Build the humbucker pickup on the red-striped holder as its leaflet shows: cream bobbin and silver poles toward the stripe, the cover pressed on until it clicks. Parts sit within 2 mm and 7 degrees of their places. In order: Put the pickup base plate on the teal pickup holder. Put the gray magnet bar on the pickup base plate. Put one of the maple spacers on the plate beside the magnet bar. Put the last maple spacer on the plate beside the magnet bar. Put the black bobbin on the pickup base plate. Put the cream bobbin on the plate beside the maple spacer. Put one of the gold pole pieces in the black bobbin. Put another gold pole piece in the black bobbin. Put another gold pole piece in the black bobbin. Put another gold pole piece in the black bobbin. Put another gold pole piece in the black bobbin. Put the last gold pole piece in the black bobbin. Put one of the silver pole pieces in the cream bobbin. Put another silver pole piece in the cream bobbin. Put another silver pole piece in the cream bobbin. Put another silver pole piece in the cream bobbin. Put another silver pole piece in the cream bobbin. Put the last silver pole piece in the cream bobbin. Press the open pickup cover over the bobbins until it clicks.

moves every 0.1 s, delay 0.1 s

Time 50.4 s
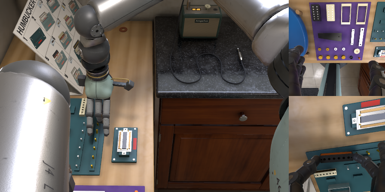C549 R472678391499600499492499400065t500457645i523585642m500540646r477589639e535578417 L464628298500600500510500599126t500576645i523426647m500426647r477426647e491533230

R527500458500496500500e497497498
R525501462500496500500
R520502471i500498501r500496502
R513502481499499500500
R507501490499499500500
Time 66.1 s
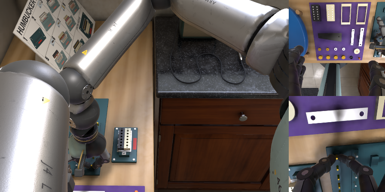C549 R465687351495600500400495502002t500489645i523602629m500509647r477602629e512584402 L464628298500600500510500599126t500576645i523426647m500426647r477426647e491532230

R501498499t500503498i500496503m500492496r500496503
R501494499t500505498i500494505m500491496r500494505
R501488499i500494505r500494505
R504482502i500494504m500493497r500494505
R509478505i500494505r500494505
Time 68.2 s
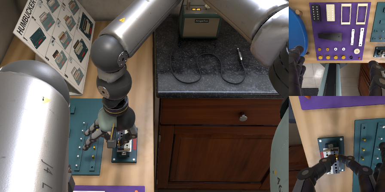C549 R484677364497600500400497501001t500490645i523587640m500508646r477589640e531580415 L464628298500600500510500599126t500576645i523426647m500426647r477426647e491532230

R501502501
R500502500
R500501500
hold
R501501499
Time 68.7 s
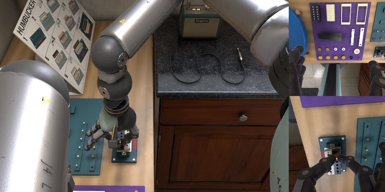C549 R485678364498600500400498501001t500490645i523587640m500508646r477589640e531580415 L464628298500600500510500599126t500576645i523426647m500426647r477426647e491532230

hold
R501500499
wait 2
Rt500503499m500497499r500503498
Rt500501500m500499500r500501500
Rt500499500m500501500
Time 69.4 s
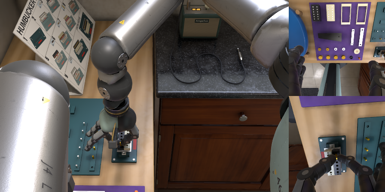C549 R485679364498600500400498501001t500490645i523587640m500508647r477589640e531581415 L464628298500600500510500599126t500576645i523426647m500426647r477426647e491532230

hold
Rt500498500m500501500r500499500
Rr500498501
Rt500494500i500501499m500505500
Rt500495500i500508495r500506496
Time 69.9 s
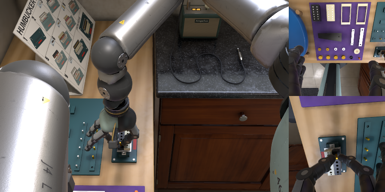C549 R485679364498600500400498501004t500488645i523587640m500510647r477588640e531581415 L464628298500600500510500599126t500576645i523426647m500426647r477426647e491532230

Rt500496500i500511493r500511492
Ri500512492r500512491
Ri500508494r500510492
Ri500504496
R501497499i500503497
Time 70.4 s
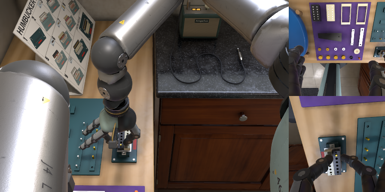C549 R485679364498600500400498501014t500483645i523600632m500515647r477599632e531581415 L464628298500600500510500599126t500576645i523426647m500426647r477426647e491532230

R501495499r500502498
R493493496
R480494492500501501500
R467499488500501502500
R460506486
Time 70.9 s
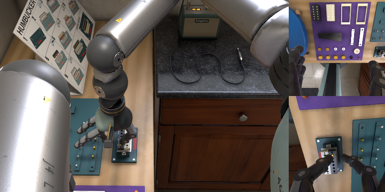C549 R481677363497600500400497501014t500483645i523602629m500515647r477602629e528580414 L464628298500600499510501599126t500576645i523426647m500426647r477426647e491532230

R465512487500500502500e473503481
R478518492e482506487
R490517496e490509493
R498512498e494507495
R501507499
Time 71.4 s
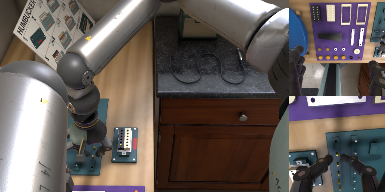C549 R465684358495600500400495502014t500483645i523602629m500515647r477603629e516582406 L463628298500600500510500599126t500576645i523426647m500426647r477426647e491532230

R501502499
hold
hold
hold
R501500499t500504500m500496500
R501500499500501501500t500506500m500494500
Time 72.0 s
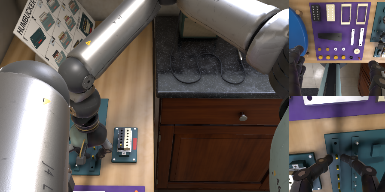C549 R465686358495600500400495502014t500483645i523602629m500515647r477603629e516583405 L464628298500600500510500599126t500576645i523426647m500426647r477426647e491533230

hold
R501499499500500500500t500506500m500494500
Rt500506500m500494500
Rt500501499m500498499
Rt500503498i500498502m500493497r500498502
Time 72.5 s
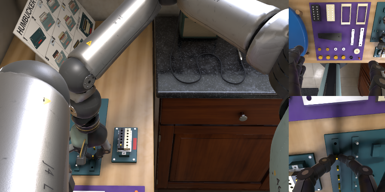C549 R465687358495600500400495502002t500489646i523602629m500509648r477603629e516584406 L464628298500600500510500599126t500576645i523426647m500426647r477426647e491533230

R501498500t500504497i500494505m500492495r500495504
R501494500t500506498m500491496r500494505
R501487499i500494505m500492497r500494505
R506479501i500494505r500494505
R514473505t500505498i500493505r500494505
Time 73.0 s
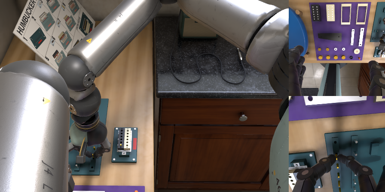C549 R465684358495600500400495502001t500490645i523597634m500508647r477597633e517583406 L464628298500600500510500599126t500576645i523426647m500426647r477426647e491533230

R525478510500499500500r500493505
R533487515i500497502r500496503
R530496514i500497502r500498501e525498516
R520501509
R510502503
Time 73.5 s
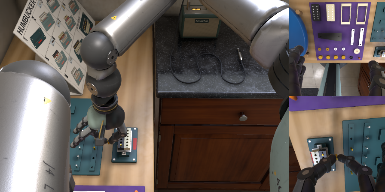C549 R478676364494600500400494502001t500490645i523590639m500508647r477590639e529579414 L464628298500600500510500599126t500576645i523426647m500426647r477426647e491532230

Rr500498501
hold
Rr500497502
hold
R505499500
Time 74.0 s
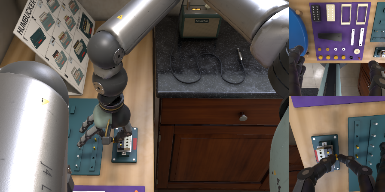C549 R480676365495600500400495501001t500490645i523588640m500508647r477588640e531580415 L464628298500600500510500599126t500576645i523426647m500426647r477426647e491532230

R510500500
R512500500
R511500500
R507501501
R503503501
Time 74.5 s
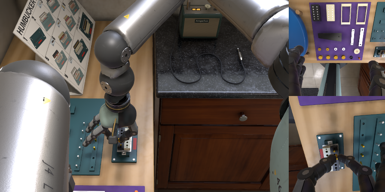C549 R484677366494600500400494502001t500490645i523588640m500508647r477587641e534580417 L464628298500600500510500599126t500576645i523426647m500426647r477426647e491532230

R500503501
hold
R501500500
R501500499
R501501499
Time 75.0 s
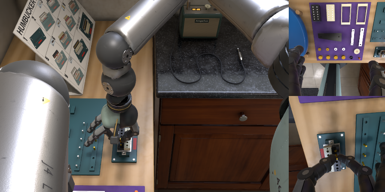C549 R485678367495600500400495502001t500490645i523588640m500508647r477587641e535581417 L464628298500600500510500599126t500576645i523426647m500426647r477426647e491532230

R501501499
hold
hold
hold
Rt500502499m500496498
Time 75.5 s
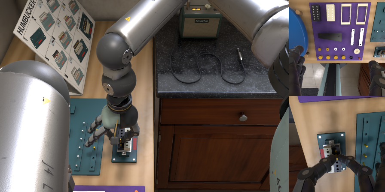C549 R485679367495600500400495502001t500490645i523588640m500508647r477587641e535581417 L464628298500600500510500599126t500576645i523426647m500426647r477426647e491532230

Rt500499500m500499500
Rm500501500
hold
Rt500499500m500501500
Rm500501500
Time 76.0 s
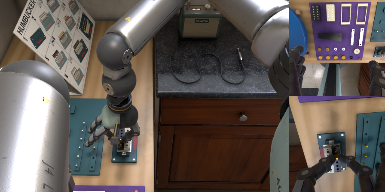C549 R485679367495600500400495502003t500489645i523588640m500510647r477587641e535581417 L464628298500600500510500599126t500576645i523426647m500426647r477426647e491532230

Rt500495500i500501499m500506500r500501499
Rt500494499i500507495m500506499r500508495
Rt500496499i500511492m500504499r500512492
Rt500498500i500511492r500512491
Ri500508494
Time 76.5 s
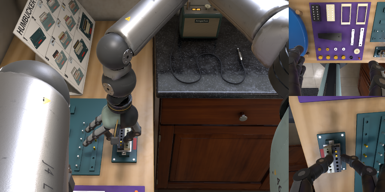C549 R485679367495600500400495502013t500484645i523596635m500515647r477596635e535581417 L464628298500600500510500599126t500576645i523426647m500426647r477426647e491532230

Ri500505496r500504497
R501497499
R501495499
R493493498i500501499r500503497
R479493497
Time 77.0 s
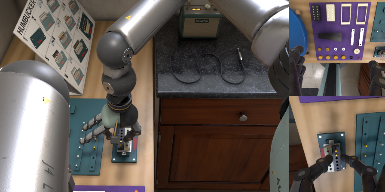C549 R485678367495600500400495502014t500483645i523602630m500515647r477600631e535581417 L464628298500600500510500599126t500576645i523426647m500426647r477426647e491532230

R467498497
R461507496e470498482
R465513496
R477517497
R490517499500501501500
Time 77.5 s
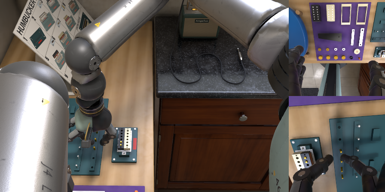C549 R467681365495600500400495502014t500483645i523601630m500515647r477602629e523580410 L463628298500600500510500599126t500576645i523426647m500426647r477426647e491533230

R498512500
R501507499
hold
hold
hold
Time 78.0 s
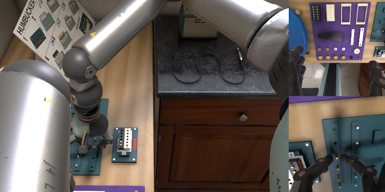C549 R465686365495600500400495502014t500483645i523601630m500515647r477602629e520584409 L464628298500600500510500599126t500576645i523426647m500426647r477426647e491533230

hold
R501499500t500504500m500497500
R501500500t500505500m500495500
Rt500505500
Rt500505500m500495500
Rt500505500m500495500
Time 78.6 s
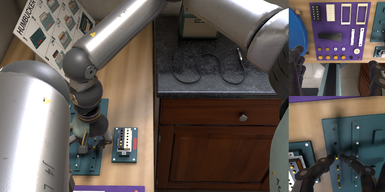C549 R465687365494600500400494502006t500487645i523601630m500511647r477602629e520584409 L464628298500600500510500599126t500576645i523426647m500426647r477426647e491533230

Rt500505500m500495500
Rt500502499m500497499
Rt500504497i500499501m500493496r500496503
R501494499i500496503r500494505
R502488499t500506498i500495504m500491497r500494505
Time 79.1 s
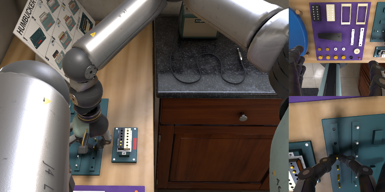C549 R465686365494600500400494502001t500490645i523601631m500509647r477602630e520584409 L464628298500600500510500599126t500576645i523426647m500426647r477426647e491533230

R506479500i500495504m500492497r500494505
R513473501i500494505r500494505
R524478503500499500500i500494504r500493505
R532487504i500496503e522494513
R529496504i500499500r500497502
